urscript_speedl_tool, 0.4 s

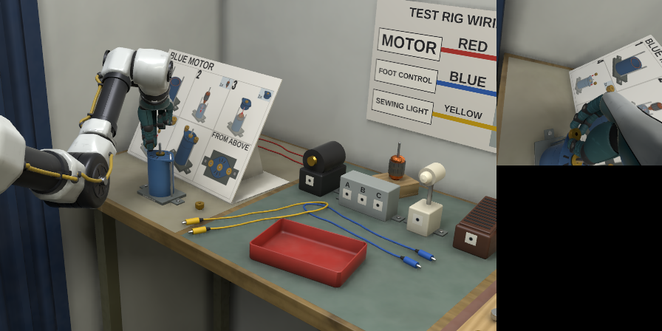R -214 498 1355, 1 100 -1, -15 1 99, 12, tips 15 33 125, 24 60 126, 6 59 125, -10 42 56, -22 41 51. Base. Camera 1477, 1 38 93, 100 -2 0

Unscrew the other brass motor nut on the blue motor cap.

speedl(in_tool([0.001, -0.001, 0.001, -0.02, 0.01, -0.41]), a=5)
rq_move(255)
set_thumb([-0.002, -0.002, 0.000])
set_index([0.000, 0.000, 0.000])
set_middle([0.000, 0.000, 0.000])
set_ring([-0.001, 0.003, -0.002])
set_little([0.000, 0.000, 0.000])
set_base([0.000, 0.000, 0.000])
